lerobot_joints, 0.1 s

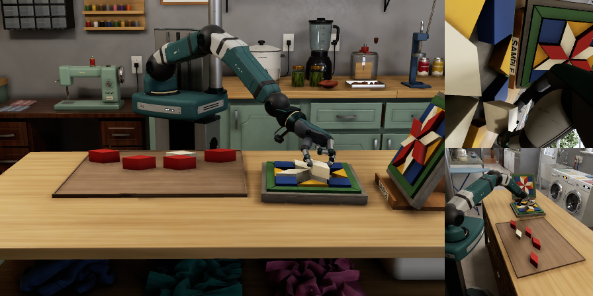R joints -71 64 62 -9 -68, 356 772 85, 73 39 -56, -48 88 -1, 23, tips 14 19 125, 15 70 125, 7 43 69. Torso joints 653. Base. Camera 1630 1239 506, -82 -50 -27, -52 85 -1
{"j1.pos": -70.8, "j2.pos": 63.6, "j3.pos": 62.1, "j4.pos": -8.8, "j5.pos": -68.2, "grip.pos": 24, "thumb_x.pos": 14.4, "thumb_y.pos": 18.6, "thumb_z.pos": 124.6, "index_x.pos": 15.5, "index_y.pos": 70.2, "index_z.pos": 125.3, "middle_x.pos": 6.6, "middle_y.pos": 43.3, "middle_z.pos": 69.4, "t1.pos": 652.6, "forward.pos": 0.0, "left.pos": 0.0, "turn_left.pos": 0.0}

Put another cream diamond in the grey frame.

{"j1.pos": -70.8, "j2.pos": 64.8, "j3.pos": 61.8, "j4.pos": -9.6, "j5.pos": -68.2, "grip.pos": 8, "thumb_x.pos": 14.3, "thumb_y.pos": 22.3, "thumb_z.pos": 124.2, "index_x.pos": 15.8, "index_y.pos": 67.0, "index_z.pos": 124.7, "middle_x.pos": 6.5, "middle_y.pos": 43.3, "middle_z.pos": 69.3, "t1.pos": 652.6, "forward.pos": 0.1, "left.pos": 0.0, "turn_left.pos": 0.0}
